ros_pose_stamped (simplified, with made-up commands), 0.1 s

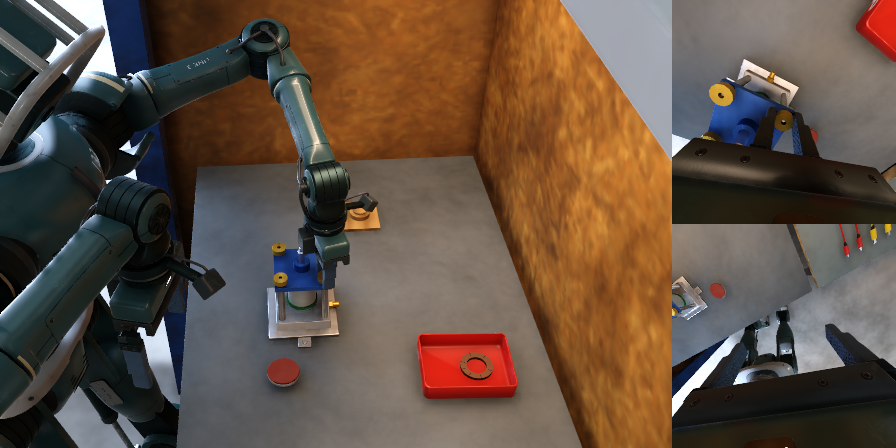R 299 -186 365, 0 0 -100, 0 -100 0, 110. L 438 189 135, 0 1 -100, 48 -87 0, 23. Base. Camera 610 -768 1105, -12 74 -66, 98 17 2
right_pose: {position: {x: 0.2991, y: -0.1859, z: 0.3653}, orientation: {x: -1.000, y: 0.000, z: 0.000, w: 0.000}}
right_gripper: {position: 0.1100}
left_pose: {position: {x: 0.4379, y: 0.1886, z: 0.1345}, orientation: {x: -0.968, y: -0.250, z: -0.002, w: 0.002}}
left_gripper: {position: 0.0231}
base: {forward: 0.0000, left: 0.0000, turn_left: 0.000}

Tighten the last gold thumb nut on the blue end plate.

right_pose: {position: {x: 0.2990, y: -0.1863, z: 0.3656}, orientation: {x: -1.000, y: 0.000, z: 0.000, w: 0.000}}
left_pose: {position: {x: 0.4368, y: 0.1859, z: 0.1355}, orientation: {x: -0.982, y: -0.189, z: 0.003, w: 0.000}}
left_gripper: {position: 0.0000}
